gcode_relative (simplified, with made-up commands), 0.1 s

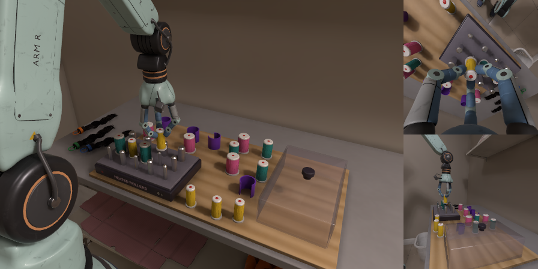R 382 -14 177, 0 -1 -100, -2 100 -1, 19, tips 0 -17 146, 15 9 146, -15 8 146. Base. Camera -234 -344 578, 81 27 -51, 32 -95 0

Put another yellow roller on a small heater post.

G91 G1 X0.7 Y1.7 Z-3.2 A0.0 B0.0 C0.0 S4.2
